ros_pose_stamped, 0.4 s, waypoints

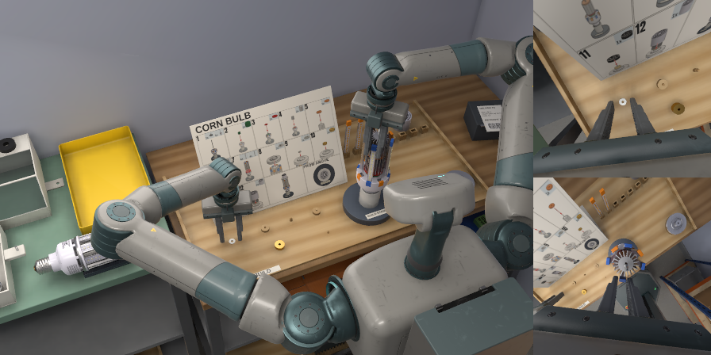R 467 -133 286, 0 0 -100, -72 -70 0, 20. L 534 247 36, 0 0 -100, -27 -96 0, 37. Base. Camera -465 514 1468, 61 -23 -76, -38 -93 -2
right_pose: {position: {x: 0.4667, y: -0.1328, z: 0.2857}, orientation: {x: 0.922, y: -0.388, z: 0.000, w: 0.002}}
right_gripper: {position: 0.0199}
left_pose: {position: {x: 0.5336, y: 0.2474, z: 0.0361}, orientation: {x: 0.991, y: -0.137, z: -0.001, w: 0.001}}
left_gripper: {position: 0.0373}
base: {forward: 0.0000, left: 0.0000, turn_left: 0.000}

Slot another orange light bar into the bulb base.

right_pose: {position: {x: 0.4875, y: -0.1158, z: 0.3512}, orientation: {x: 0.949, y: -0.315, z: 0.000, w: 0.001}}
left_pose: {position: {x: 0.5333, y: 0.2475, z: 0.0363}, orientation: {x: 0.991, y: -0.137, z: -0.001, w: 0.001}}
base: {forward: 0.0001, left: 0.0000, turn_left: 0.000}
